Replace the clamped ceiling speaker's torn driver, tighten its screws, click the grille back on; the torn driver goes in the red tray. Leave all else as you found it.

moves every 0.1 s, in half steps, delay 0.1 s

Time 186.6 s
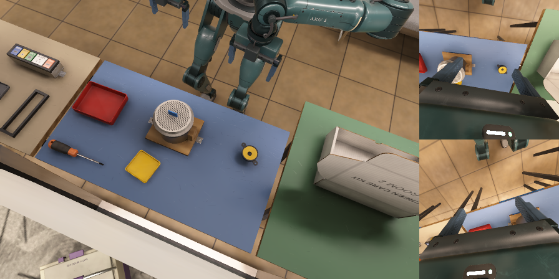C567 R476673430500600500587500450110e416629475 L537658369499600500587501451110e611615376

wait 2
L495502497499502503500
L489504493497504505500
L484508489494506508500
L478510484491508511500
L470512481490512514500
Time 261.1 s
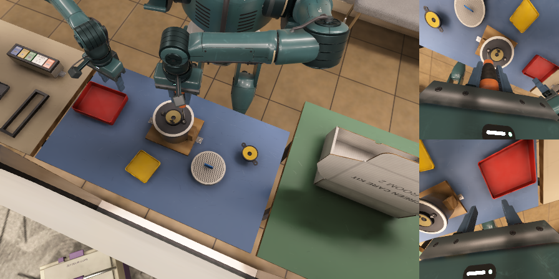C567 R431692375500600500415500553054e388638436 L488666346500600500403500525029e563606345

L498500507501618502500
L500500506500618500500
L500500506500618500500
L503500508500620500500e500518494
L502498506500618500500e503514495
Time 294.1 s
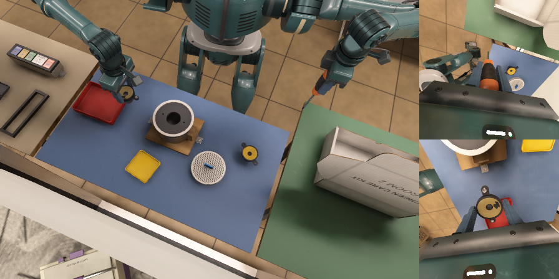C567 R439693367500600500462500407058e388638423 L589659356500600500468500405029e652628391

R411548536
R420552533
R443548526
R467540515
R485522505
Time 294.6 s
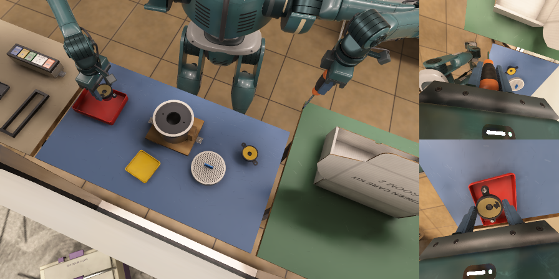C567 R418705376500600500462500407058e389638444 L589659356500600500468500405029e652628391

R496508501
hold
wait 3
R502498499
hold
hold
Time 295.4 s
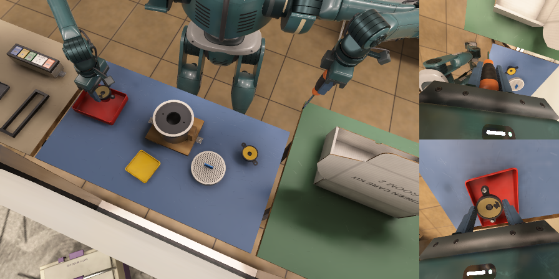C567 R416709377500600500462500407058e389638445 L589659356500600500468500405029e652628390

hold
R500516500
R500532500
R500540500
R500536500
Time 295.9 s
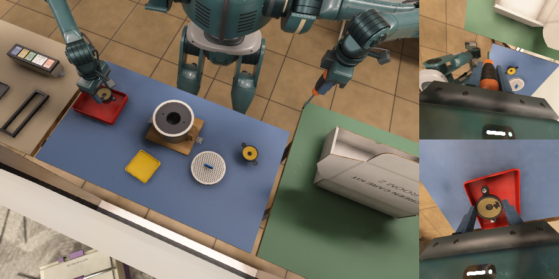C567 R416713377500600500462500407058e388638444 L589659356500600500468500405029e652628391

R500526500
R500516500
R500508500
hold
hold
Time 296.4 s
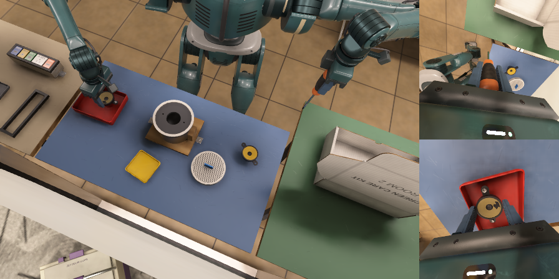C567 R416718377500600500462500407058e388639442 L589659356500600500468500405029e652628391

R500500500500500500518
hold
hold
R500496500
R500478500
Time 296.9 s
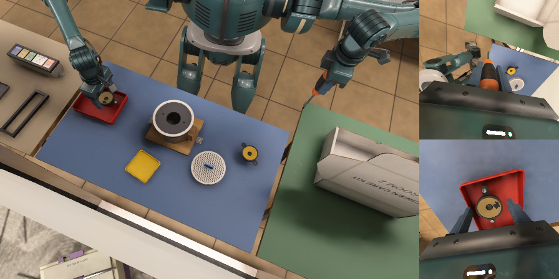C567 R416718377500600500462500407076e388639442 L589659356500600500468500405029e652628391

R508460497
R537448485500504500500
R568446471500508500500
R592448460500512500500
R604450457500514500500e500502392
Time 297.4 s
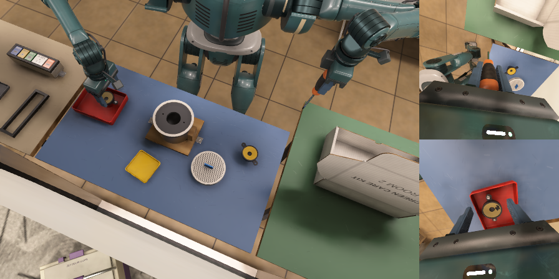C567 R426707373500600500459500409076e388639439 L589659356500600500468500405029e652628391

R612456456500516500500e513500375
R614460455500516500500e523496368
R617474454502516499500
R616482450500516500500
R621492451499516498500
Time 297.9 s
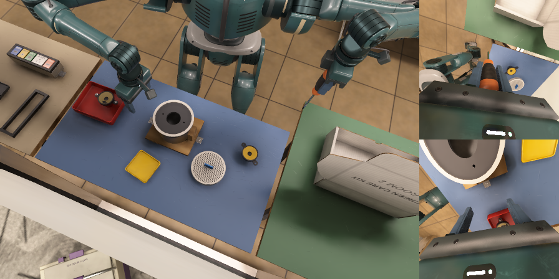C567 R456697361499600501447500415076e392640407 L589659356500600500468500405029e652628390

R621498451499516498500
R621500453500516500500
R621500453500516500500e594502398
R621500451497516499500e603496410
R621502451497516499500
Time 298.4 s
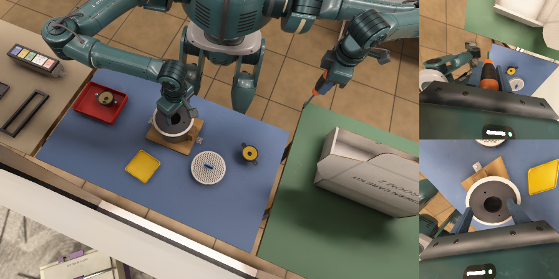C567 R487696348499600501435500424076e414641375 L589659356500600500468500405029e652628390

R619506451499516498500
R619508451499516498500
R619518451497518499500
R619528451498520501500
R617536452500522500500
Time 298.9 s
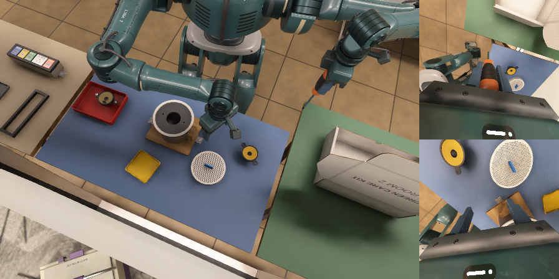C567 R518699336500600500424500435076e443642359 L589659356500600500468500405029e652628390

R613540453499520498500
R605542456497518499500
R590544461497516499500
R557544474497512499500
R523542486
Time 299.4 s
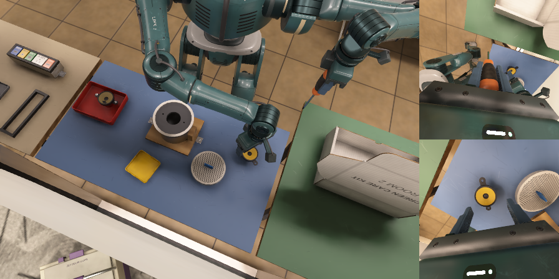C567 R545709326500600501414500449076e475648357 L589659356500600500468500405029e652628390

R504526492
hold
hold
hold
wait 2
R498500501
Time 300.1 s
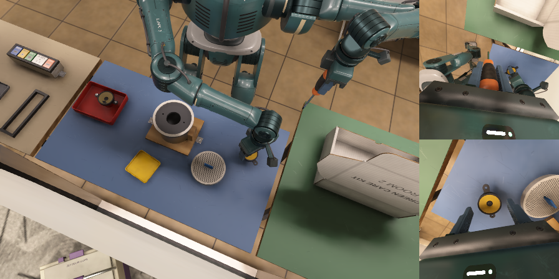C567 R547713324500600500413500450076e480650358 L589659356500600500468500405029e652628390

hold
hold
hold
R498512501500502500500
R498522501500504500500
R498528501
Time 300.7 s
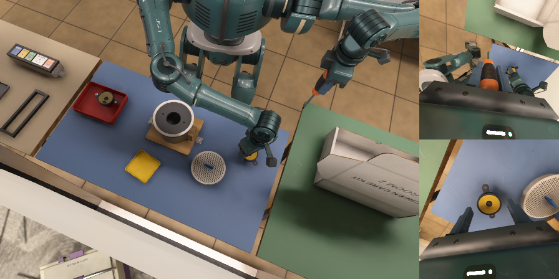C567 R546716325500600500413500451076e479652358 L589659356500600500468500405029e652628390

R500524500500502500500
hold
R500504500
hold
R500500500500500500496
hold
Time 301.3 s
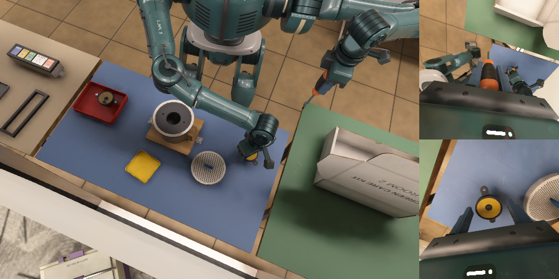C567 R546719325500600500412500452074e480653358 L589659356500600500468500405029e652628390

R500500500500500500496
R500500500500500500496
R500500500500500500496
R500500500500500500496
R500500500500500500496
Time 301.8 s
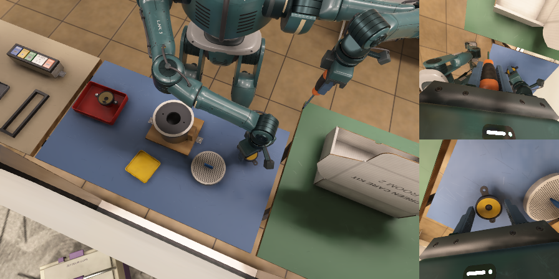C567 R546719325500600500412500452064e480653358 L589659356500600500468500405029e652628390

R500500500500500500496
R500500500500500500496
R500500500500500500496
R500500500500500500496
hold
R500500500500500500496
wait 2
R500480500
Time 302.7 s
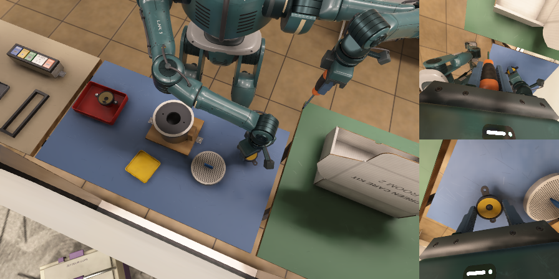C567 R546719325500600500412500452058e480653358 L589659356500600500468500405029e652628390

R496460501
R487444504500496500500
R472438512500492500500
R446438520500486500500
R425446528500482500500
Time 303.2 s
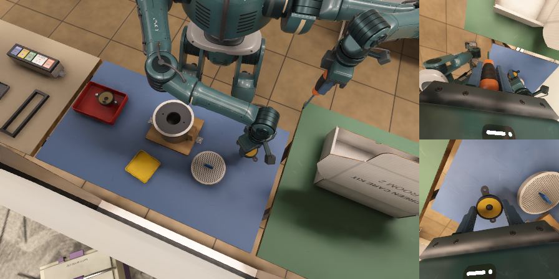C567 R544709326500600500414500450058e475648357 L589659356500600500468500405029e652628390

R416450533503478501500
R414452533503476501500
R412454534502476499500
R410458535500476500500
R408464535501476502500
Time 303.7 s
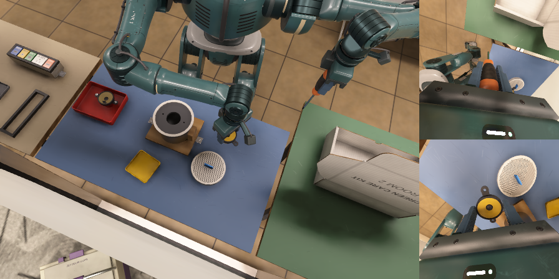C567 R523696334501600500425500434058e451641357 L589659356500600500468500405029e652628390

R409472537503474501500
R405480536503470501500
R403488537502468499500
R403494537500468500500
R405502538500470500500
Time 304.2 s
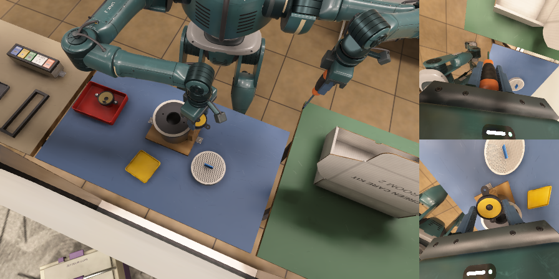C567 R498689343500600500443500418058e427638366 L589659356500600500468500405029e652628390

R422518531501476502500
R441534524503480501500
R468542513
R489538504500496500500
R498524501
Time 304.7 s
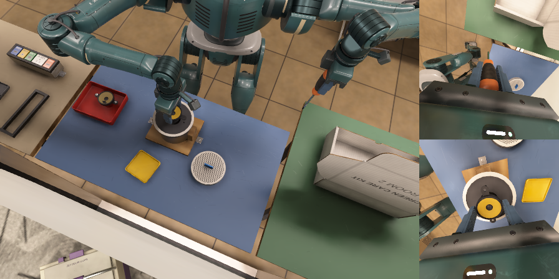C567 R480695350500600500461500408058e411641378 L589659356500600500468500405029e652628390

hold
hold
hold
R502508499
R503518501
R501520502
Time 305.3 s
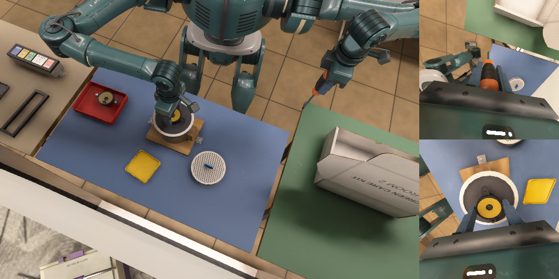C567 R480698350500600500461500408058e411643378 L589659356500600500468500405029e652628390

R501516502
R500512500
R500510500
R500506500
hold
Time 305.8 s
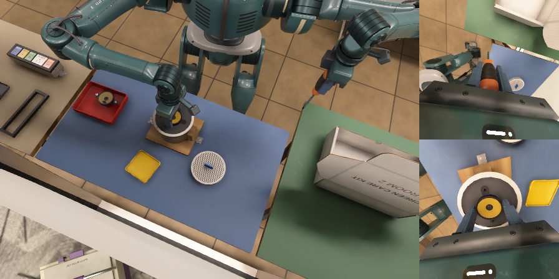C567 R480702350500600500461500408058e411645378 L589659356500600500468500405029e652628390

hold
R500504500500502500518
R500500500
R500498500500500500500
R500494500
R496482501
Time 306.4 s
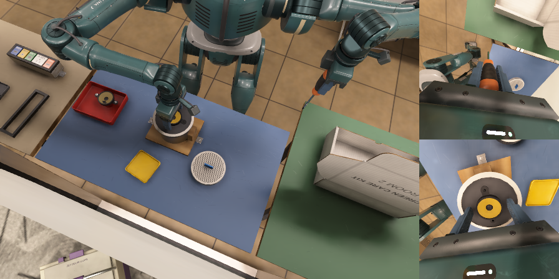C567 R480702350500600500461500408076e411645378 L589659356500600500468500405029e652628390

R489468504500500500460
R459468516500500500460
R426478531500500500460
R400490542500500500460
R391500545500498500463
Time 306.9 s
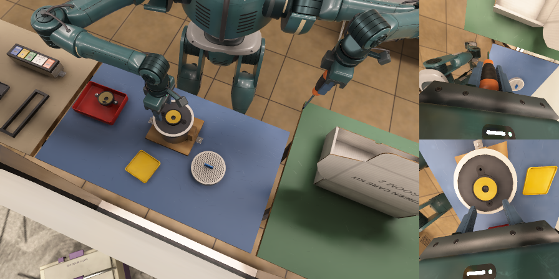C567 R470696355500600500461500408053e404642385 L589659356500600500467500405029e652628390

R387512547e440492624
R389522546e451492629
R390532548e464496630
R393542547e478498622
R406552540
